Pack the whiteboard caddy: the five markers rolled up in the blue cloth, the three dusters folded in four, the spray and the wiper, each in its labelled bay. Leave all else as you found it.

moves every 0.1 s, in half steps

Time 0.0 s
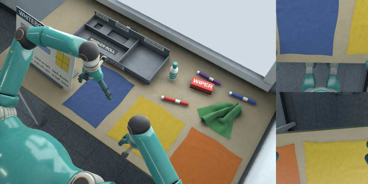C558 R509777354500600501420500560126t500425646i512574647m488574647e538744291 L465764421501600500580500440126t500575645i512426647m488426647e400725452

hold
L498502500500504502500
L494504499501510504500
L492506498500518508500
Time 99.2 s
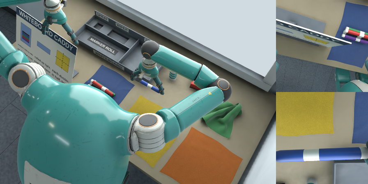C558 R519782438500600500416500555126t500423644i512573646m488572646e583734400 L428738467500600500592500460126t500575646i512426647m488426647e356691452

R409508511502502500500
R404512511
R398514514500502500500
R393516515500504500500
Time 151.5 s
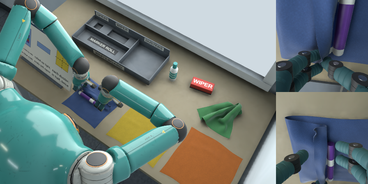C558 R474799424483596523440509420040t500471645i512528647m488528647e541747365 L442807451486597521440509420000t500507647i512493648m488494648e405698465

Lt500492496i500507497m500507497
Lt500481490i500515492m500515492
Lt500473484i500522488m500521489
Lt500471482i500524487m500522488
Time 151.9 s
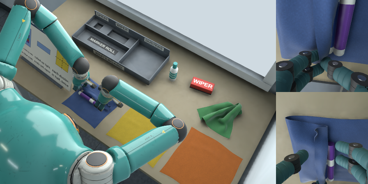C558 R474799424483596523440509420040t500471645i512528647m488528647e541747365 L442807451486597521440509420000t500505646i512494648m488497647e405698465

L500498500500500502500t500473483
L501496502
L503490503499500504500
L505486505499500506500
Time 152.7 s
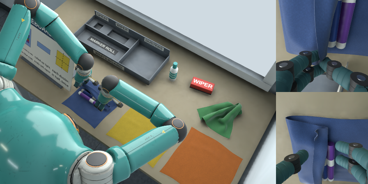C558 R474799424483596523440509420040t500471645i512528647m488528647e541747365 L443802452479596519440503420000t500504646i512495648m488498646e406696464

L505482503501500506500
L505486503499500504500
L503492503499500504500
hold
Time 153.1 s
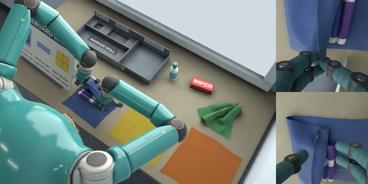C558 R474799424483596523440509420040t500471645i512528647m488528647e541747365 L444799453475595519440500420000t500504646i512495648m488499646e407695464

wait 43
Li500522488m500519489
hold
hold
hold
hold
hold
hold
hold
hold
hold
hold
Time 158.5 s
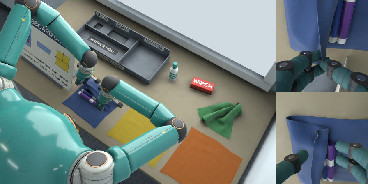C558 R474799424483596523440509420040t500471645i512528647m488528647e541747365 L444799453475595519440500420000t500504646i512495647m488499646e407695463

R500500502 L501496502500500502500
R501500502500500502500 L503490503497500503500
R501500502499500504500 L505486505497500505500
R501500504499500506500 L506486508497500505500
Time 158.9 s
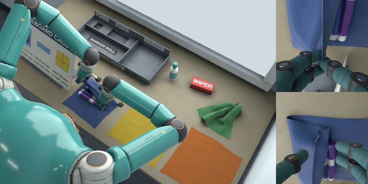C558 R474799424481595523440507420040t500471645i512528647m488528647e542748365 L445797454472595517440497420000t500504646i512495647m488499646e407694463

R501498504501500506500 L508486508496500507500
R501498504501500506500 L508486510496500507500
R501500504501500506500 L510488511494500507500e512498495
R503500505499500506500 L510490511494500507500
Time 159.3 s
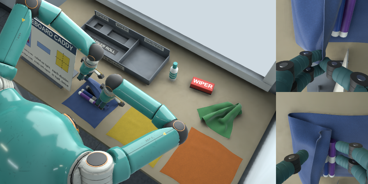C558 R474799426476594523440504420040t500471645i512528647m488528647e542748363 L447794456468594513440490420000t500504646i512495647m488499646e409694463

R503500503499500506500 L511490513494500507500
R501498504501498506500 L511490513492500506500
R499500504501498506500 L511492513492500506500
R501500504499500506500 L513494515492500506500
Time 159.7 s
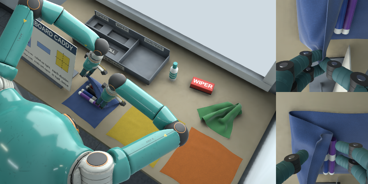C558 R474799426472593522440501420040t500471645i512528647m488528647e543749362 L449792459463593508441483421000t500504645i512495648m488499646e410695463

R501500502499500504500 L509496513493500504500
R501500502 L506498508495500503500
R500498502501500502500 L503498503498500501500
L502500500
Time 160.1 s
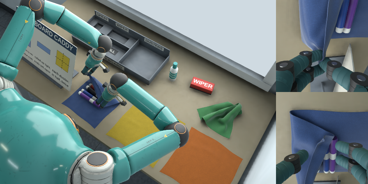C558 R474798427470593523440500420040t500471645i512528647m488528647e543750361 L450791460461592505441479422000t500504645i512495648m488499646e411697463

hold
hold
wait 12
R499502506499500498500
R497504514
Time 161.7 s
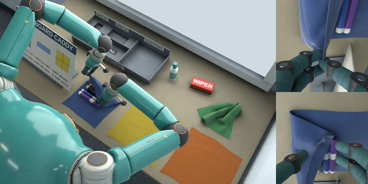C558 R474798427470593522440500420040t500471645i512528647m488528647e543750362 L450792460461592505441479422000t500504645i512495648m488499646e411697463

R495506519497500497500
R495510521495500495500
R496512517497500495500
R495514511497500495500
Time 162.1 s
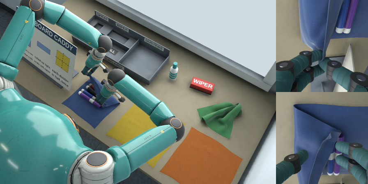C558 R473801431473594520440500420040t500471645i512528647m488528647e539750367 L450792460461592505441479422000t500504645i512495648m488499646e411697463

R497516505
R498516501499500498500
R498516500
R498512500
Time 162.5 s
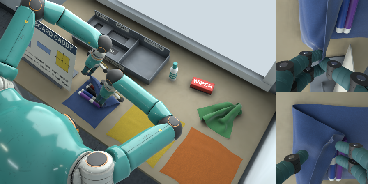C558 R473804432475595518440500420040t500471645i512528647m488528647e538751368 L450792460461592505441479422000t500504645i512495648m488499646e411697463

R500508500
R500502500
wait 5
Ri500499500m500499500
Rt500504501i500494500m500495500
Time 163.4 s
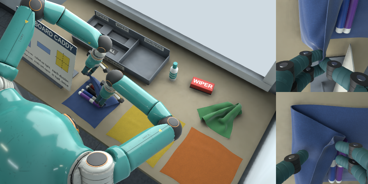C558 R473805432475595519440500420040t500471645i512528647m488528647e538751368 L450792460461592505441479422000t500504645i512495648m488499646e411697463

hold
R499500498t500505500i500494500m500495500
Rt500506500i500494500m500495500
Rt500506500i500494500m500495500
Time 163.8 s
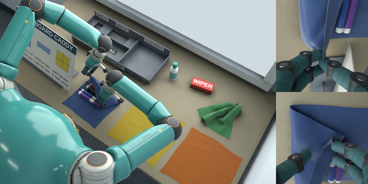C558 R473805432475595519440500420028t500477646i512521647m488522647e538751368 L450792460461592505441479422000t500504645i512495648m488499646e411697463

Rt500505500i500494500m500495500
Rt500506500i500494500m500495500
Rt500506500i500494500m500495500
Rt500505500i500494500m500495500
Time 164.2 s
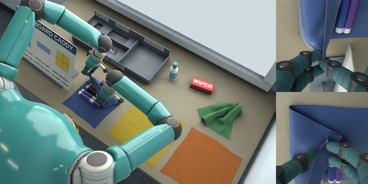C558 R473805432475595519440500420014t500484646i512514647m488516647e538751368 L450792460461592505441479422000t500504645i512495648m488499646e411697463

Rt500506500i500494500m500495500
Rt500505500i500494500m500495500
Rt500506500i500494500m500495500
Rt500506500i500494500m500495500
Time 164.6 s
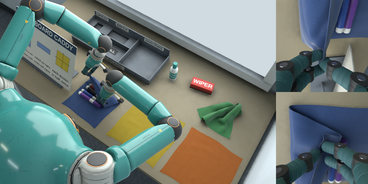C558 R473805432475595519440500420001t500490646i512507647m488511647e538751368 L450792460461592505441479422000t500504645i512495648m488499646e411697463

Rt500506500i500494500m500495500
Rt500506500i500495499m500495500
Rm500495500
Rt500504499m500494500
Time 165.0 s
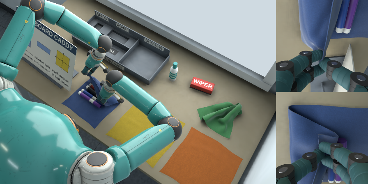C558 R473805432475595519440500420000t500495647i512504648m488506647e538751368 L450792460461592505441479422000t500504645i512495648m488499646e411697463

Ri500496498m500498499
Rt500514493i500488495m500490495
Rt500523487i500481490m500484491
Rt500527482i500477487m500480489
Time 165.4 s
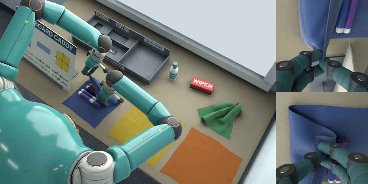C558 R473805432475595519440500420000t500498645i512502647m488503646e538751368 L450792460461592505441479422000t500504645i512495648m488499646e411697463

Rt500525483
hold
hold
Rt500522485m500483490
R499500498
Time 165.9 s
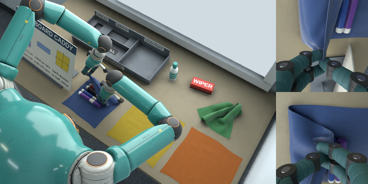C558 R473805432475595519440500420000t500501644i512500646m488501645e538751368 L450792460461592505441479422000t500504645i512495648m488499646e411697463

hold
hold
R498500500
R499500498
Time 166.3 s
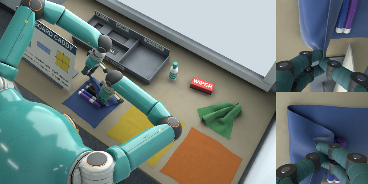C558 R472805431475595519440500420000t500501644i512500646m488501645e538751368 L450792460461592505441479422000t500504645i512495648m488499646e411697463

R499500498
hold
R498500500
R499500498
hold
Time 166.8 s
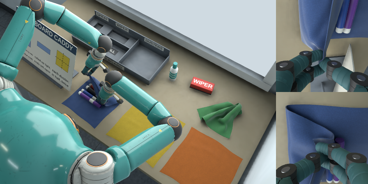C558 R472805431475595519440500420000t500501644i512499646m488501645e538752368 L450792460461592505441479422000t500504645i512495648m488499646e411697463

hold
hold
hold
hold
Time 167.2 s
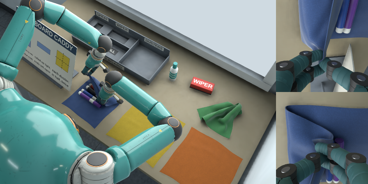C558 R472805431475595519440500420000t500501644i512498646m488501645e538752368 L450792460461592505441479422000t500504645i512495648m488499646e411697463

hold
hold
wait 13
R500498498t500516489i500488492m500488493
R503496497t500497498i500506499m500505499
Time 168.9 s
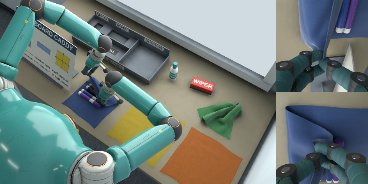C558 R472805431475595519440500420000t500501644i512498645m488502645e538751368 L450792460461592505441479422000t500504645i512495648m488499646e411697463

R505492495501500502500t500482501i500518501m500520501
R505490495503500503500t500471502i500524501m500525501
R506494493503500503500m500522502
R506498493501500502500i500517501
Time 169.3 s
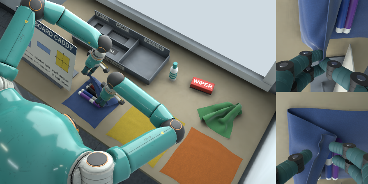C558 R473803429473594520440500420031t500474645i512520646m488525647e540751365 L450792460461592505441479422000t500504645i512495648m488499646e411697463

R505500495501500502500
R505500495501500502500t500498500
R503500495501500502500
R503500495501500502500
